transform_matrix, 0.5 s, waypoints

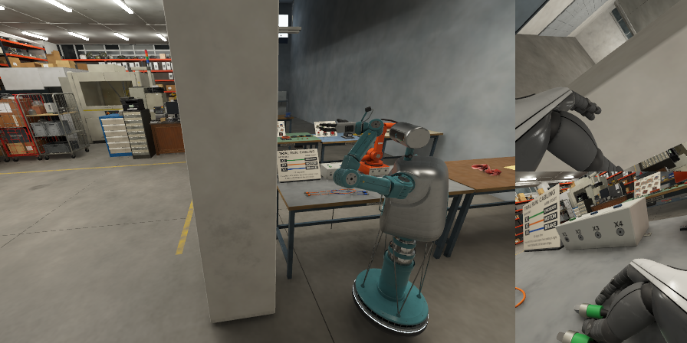R 328 -544 13, 40 75 -53, 87 -50 -5, 15, tips 15 25 125, 15 67 125, 6 43 74. L 443 299 665, 90 -43 6, -44 -88 18, 96, tips 15 12 123, 21 -106 124, 4 -106 125. Base. Camera -1 1449 850, 60 -72 -36, -77 -63 -2
right matrix: 0.301 0.865 0.401 0.328 0.437 -0.499 0.748 -0.544 0.848 -0.050 -0.528 0.013; gripper: 0.015; thumb: 0.015 0.025 0.125; index: 0.015 0.067 0.125; middle: 0.006 0.043 0.074
left matrix: 0.026 -0.437 0.899 0.443 0.191 -0.881 -0.433 0.299 0.981 0.183 0.061 0.665; gripper: 0.096; thumb: 0.015 0.012 0.123; index: 0.021 -0.106 0.124; middle: 0.004 -0.106 0.125
base: 0.000 0.000 0.000

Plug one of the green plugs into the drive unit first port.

right matrix: 0.302 0.865 0.402 0.328 0.439 -0.500 0.746 -0.544 0.846 -0.049 -0.531 0.011; gripper: 0.007; thumb: 0.015 0.031 0.125; index: 0.016 0.063 0.125
left matrix: 0.023 -0.436 0.900 0.444 0.192 -0.881 -0.432 0.298 0.981 0.183 0.064 0.665
